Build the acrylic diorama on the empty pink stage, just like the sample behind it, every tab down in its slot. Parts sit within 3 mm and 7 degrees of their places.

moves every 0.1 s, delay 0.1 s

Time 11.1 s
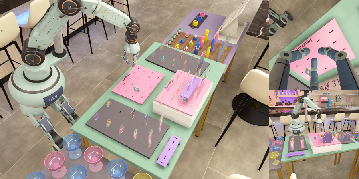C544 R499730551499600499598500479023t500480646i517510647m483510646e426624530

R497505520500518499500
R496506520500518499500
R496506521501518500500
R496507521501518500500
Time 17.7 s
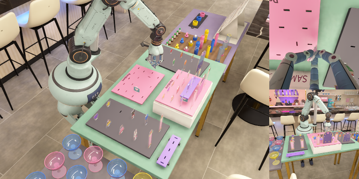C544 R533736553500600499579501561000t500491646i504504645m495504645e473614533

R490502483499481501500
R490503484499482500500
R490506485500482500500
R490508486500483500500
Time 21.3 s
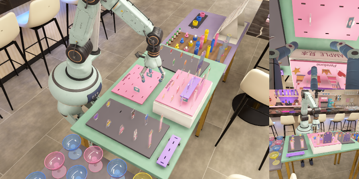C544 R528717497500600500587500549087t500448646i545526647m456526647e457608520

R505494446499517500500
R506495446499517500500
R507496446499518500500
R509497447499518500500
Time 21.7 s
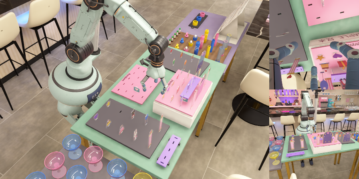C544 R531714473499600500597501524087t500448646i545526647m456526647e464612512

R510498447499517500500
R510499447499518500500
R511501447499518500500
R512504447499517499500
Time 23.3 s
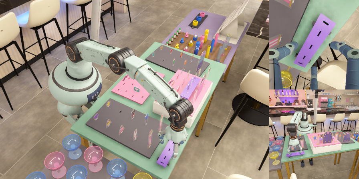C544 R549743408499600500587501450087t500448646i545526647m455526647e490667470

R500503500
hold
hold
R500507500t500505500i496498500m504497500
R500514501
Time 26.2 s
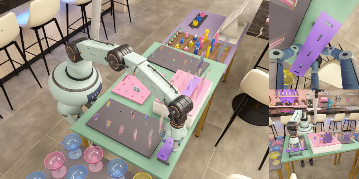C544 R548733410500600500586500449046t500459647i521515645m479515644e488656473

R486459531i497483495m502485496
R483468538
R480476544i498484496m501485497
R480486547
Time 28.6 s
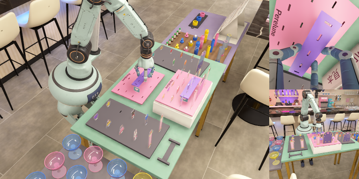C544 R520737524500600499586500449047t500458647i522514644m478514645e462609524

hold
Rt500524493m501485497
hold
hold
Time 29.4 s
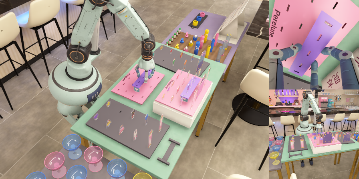C544 R520739524495600501587505451047t500458647i522515644m477514645e466611523

R499503500
R500504500
R500505500
R500505500
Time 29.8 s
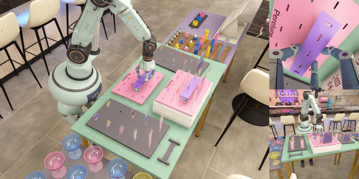C544 R520740524495600501587505451047t500458647i522515644m477514645e467611523

hold
hold
hold
R500501500t500513497i498495499m502495499
Rt500501500i499500500m501500500
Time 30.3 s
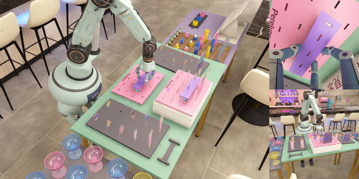C544 R520741524495600501587505451047t500458647i522515645m477514645e468611523

Rt500498500i502501500m498501500
Rt500496500i504501500m496501500
Rt500490500i516507501m484507501
R500500500t500487499i522510501m478510501
R500496500t500494500i516507501m485508501
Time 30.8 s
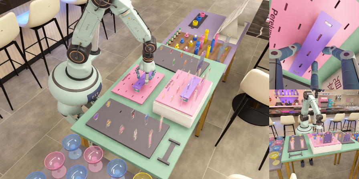C544 R520742524495600501587505451065t500450647i530520646m469519646e468611523

R500491500t500503500
R500487500t500506500m499501500
R500486500
R500487500
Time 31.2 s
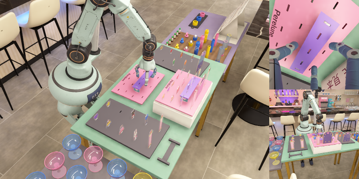C544 R520737524495600501587505451082t500450647i542525646m458525646e464610523

R500489500
R500494500
R500498500
hold
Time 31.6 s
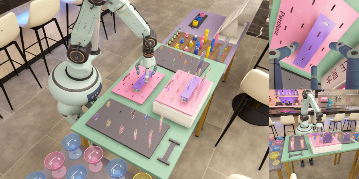C544 R520734524495600501587505451082t500451647i542525646m458525646e462609523

hold
R505498505t500512500i490494500m510494500
R511496511500501500500
R521496521t500512500i490494500m510494500
R530496530500502499500t500512500i490494500m510494500
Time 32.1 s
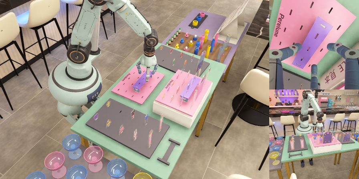C544 R524732527495600501587505450063t500461647i534520646m466520646e464610525

R535497536t500512500i490494500m510494500
R537497538500502499500t500512500i490494500m510494500
R537498538500502499500t500505500i490494500m510494500
R537498538500502498500t500505500i496498500m504497500
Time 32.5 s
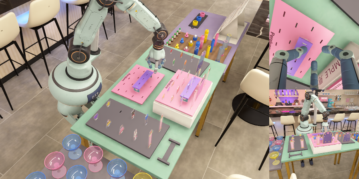C544 R539731543496600501585504448036t500475647i523513646m477513647e475615530

R538499539t500504500i496498500m504497500
R537499538500501499500t500504499i497498499m503498499
R537499538500502498500t500508497i490494496m511494496
R537499538500502498500t500502499i498498499m503499499
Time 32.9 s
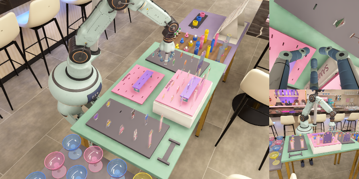C544 R555731560497600500584502446024t500480646i518510646m483510646e487623539

R537500537500502498500t500505498i494497497m506496497
R536501537t500496502i504502502m495503502
R532501532501501499500
R526502526501502499500
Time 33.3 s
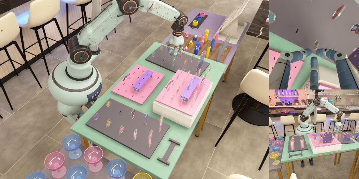C544 R570731577499600500583501444017t500482646i514508645m486508645e497635548

R517502518
R510503510500500499500
R504502504
R501501501
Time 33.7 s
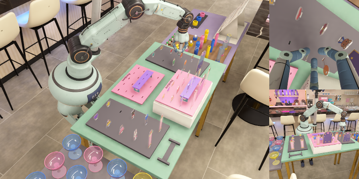C544 R577732584499600500582500443024t500480647i517510646m482510646e501641552

hold
hold
B497502500
B490508500
B481517500
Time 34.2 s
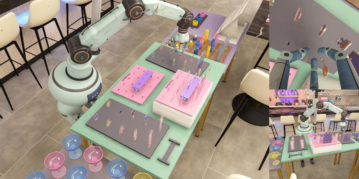C544 R577732584500600500582500443024t500480647i517510646m482510646e500641554

B474524500
B470528500
B470527501
B474523501
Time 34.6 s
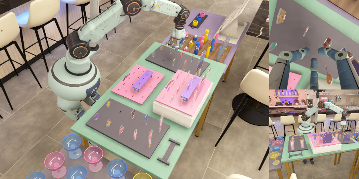C544 R572732600500600500582500443024t500480647i517510646m482510646e495641570

B483515500
B493507500
hold
hold
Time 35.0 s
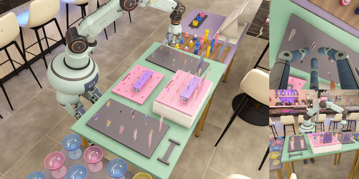C544 R569732608500600500582500443024t500480647i517510646m482510646e493641576

hold
hold
hold
hold
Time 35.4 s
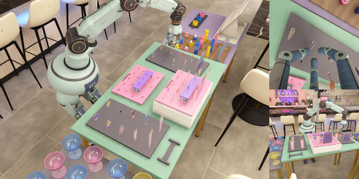C544 R569732608500600500582500443024t500480647i517510646m482510646e493641575

R500508499t500505500i497498501m504498501
R500516498
R500521498t500505500i496498500m505497500
R500523499t500505500i495497500m506497500
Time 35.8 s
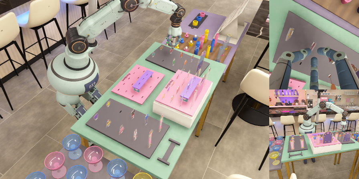C544 R569738607500600500582500443016t500485647i515508647m486508647e494642576

R500522500t500505500i495497500m506497500
R500517501t500505500i495497500m505497500
R499509501i495497500m506496499
Rt500500499i495497499m501499499
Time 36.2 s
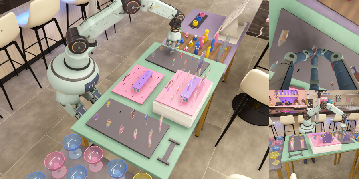C544 R569745607500600500582500443005t500489648i509506648m492505648e496645576

R499501500t500500499i494496499m500499499
Rt500509496i492494495m509494495
Rt500521489i479487484m523486484
Rt500530480i469481469m533480469
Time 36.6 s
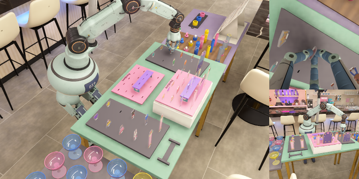C544 R569745607500600500582500443001t500490647i506504647m494505646e496645576

Rt500531478i467479466m534479466
hold
R500499500i467480466
R500495500
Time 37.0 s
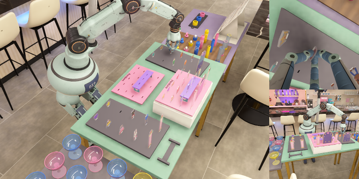C544 R569745607500600500582500443000t500491646i505504646m495504646e496645576

R499489499
R496484497
R491481492
R480484483
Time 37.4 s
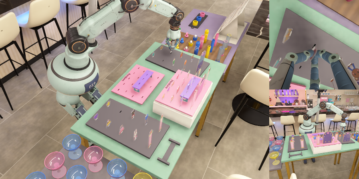C544 R567739606500600500582500443000t500491646i505504646m495504646e493640575

R470489474500499500500
R463494468
R460498466500498501500
R459500466500498501500
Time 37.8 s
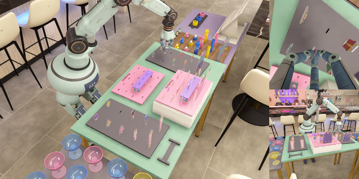C544 R552735593500600500583500444000t500491646i505504646m495504646e482627566

R459501466
R459502466500499501500
R460503466500498501500
R459502465
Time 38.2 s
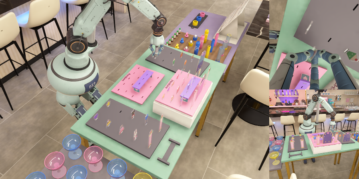C544 R534736577500600501584501446000t500491646i505504646m495504646e471617557

R459502465499498501500
R460503466
R461503466500498501500
R463503468
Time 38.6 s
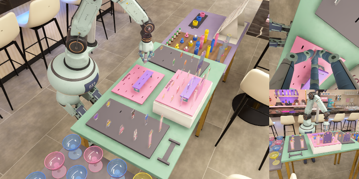C544 R517737562500600501586501449000t500491646i505504646m495504646e458610551

R465504471500499501500
R472505477499499501500
R480506483
R490508491
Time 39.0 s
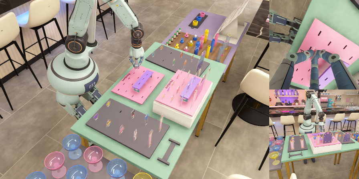C544 R505739551499600501586501450000t500491646i505504646m495504646e451608548

R497508497
R500505500
hold
hold
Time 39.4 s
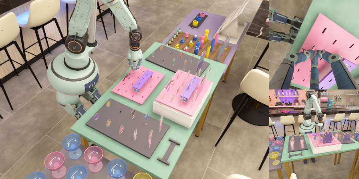C544 R504742551499600500586501450000t500491646i505504646m495504646e453608548

hold
R500501500
R500502500
R500504500
R500505499
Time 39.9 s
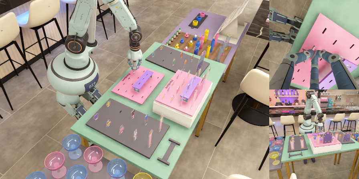C544 R504742551499600500586501450000t500491646i505504646m495504646e454609548

R500506500
R500507500
R500505500
hold
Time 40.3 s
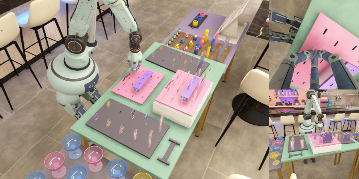C544 R504745551499600500586501449000t500491646i505504646m495504646e456609547

Rt500529479
hold
Rt500523485i474484476m527483476
Rt500508496i490494494m510494494
R500502500t500499500i501500500m499500500
Rt500497500i502501500m497501500
R500501500t500496500i504502500m496502500
R499495500t500489500i510505500m490505500
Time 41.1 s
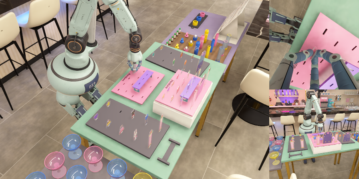C544 R504745551499600500586501449006t500487646i508506646m492506646e456610547

R500486500t500489500i510504500
R503474504t500495500i507503500
R507467510m496501500
R515475521500501500500t500502500
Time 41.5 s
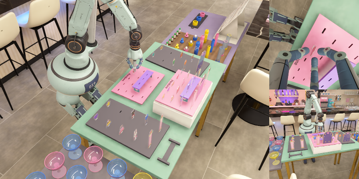C544 R505735553499600500586501450024t500479646i517510646m484510646e448607548

R524486531500502500500
R530496538500502500500
R532502542501502500500
R532504543501502500500
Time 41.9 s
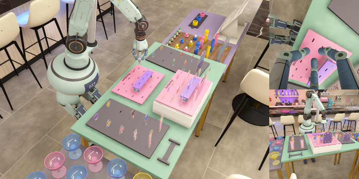C544 R517732568499600500585501447024t500480646i517510646m483510646e456609552

R532504543500502499500
R532505541500503499500
R531506540
R527506535501502499500
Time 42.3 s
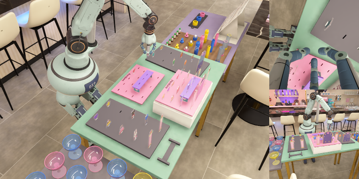C544 R528734584499600499583501444024t500480646i517510646m483510646e468616560

R522506529
R514505518
R507505510
R503503504
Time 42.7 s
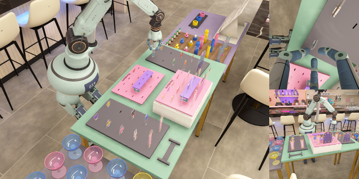C544 R537736596499600500582501443024t500480646i517510646m483510646e475620565

hold
hold
R500500500500501500500
R500500500
